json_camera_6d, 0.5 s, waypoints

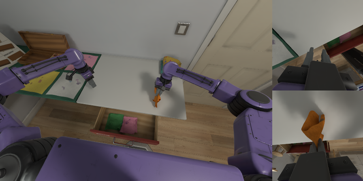R 153 25 703, -17 69 70, 97 23 1, 7. L -294 -43 679, 10 62 78, 68 53 -51, 29. Base. Head 9 57. Camera 1520, 0 -54 -84
{"right": {"position": [0.153, 0.025, 0.703], "rotation": [0.154, -0.684, 0.713, 0.973, 0.232, 0.012], "gripper": 0.007}, "left": {"position": [-0.294, -0.043, 0.679], "rotation": [0.724, -0.580, 0.374, 0.683, 0.526, -0.507], "gripper": 0.029}, "base": [0.000, 0.000, 0.000], "head": [0.150, 1.000]}

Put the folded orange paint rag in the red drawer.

{"right": {"position": [0.101, 0.045, 0.752], "rotation": [0.155, -0.674, 0.723, 0.972, 0.235, 0.010], "gripper": 0.007}, "left": {"position": [-0.294, -0.043, 0.680], "rotation": [0.724, -0.580, 0.374, 0.683, 0.525, -0.508], "gripper": 0.029}, "base": [0.000, 0.000, -0.001], "head": [0.149, 0.999]}
